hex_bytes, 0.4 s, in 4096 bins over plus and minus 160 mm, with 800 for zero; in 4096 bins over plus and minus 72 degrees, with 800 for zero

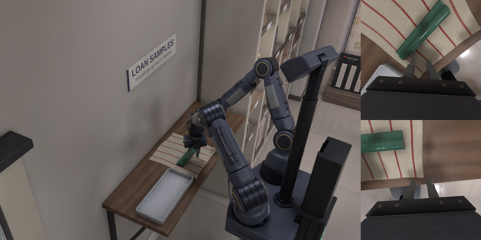R 220 1311 1579, 0 100 0, 49 0 87, 30. L 90 1306 1459, -4 100 0, 98 4 18, 30. Base. Camera 1373, 1 60 80, 100 -2 0

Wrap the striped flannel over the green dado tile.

80E726928800800800BA964282C8467E17DB488BB3800800800
